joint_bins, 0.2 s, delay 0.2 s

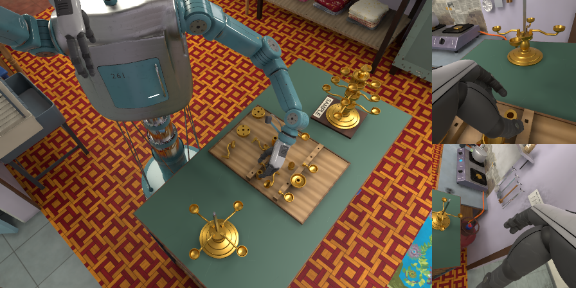R joints 148 20 -80 107 -68 100 -89, 287 -30 1455, 0 0 -100, 100 0 0, 96, tips 15 -12 123, 21 106 124, 4 106 125. L joints -6 51 -1 81 100 -53 -28, 379 393 910, -10 -54 -84, -98 18 0, 31, tips 15 -15 124, 15 -78 126, 6 -43 74. Torso joints 445. Base. Camera 909 209 1939, -54 3 -84, 15 99 -7

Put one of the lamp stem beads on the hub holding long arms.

128 128 128 128 128 128 128 255 128 128 128 128 128 128 128 128 128 131 123 126 119 127 129 121 56 128 127 128 128 130 128 128 128 128 128 128 128 128
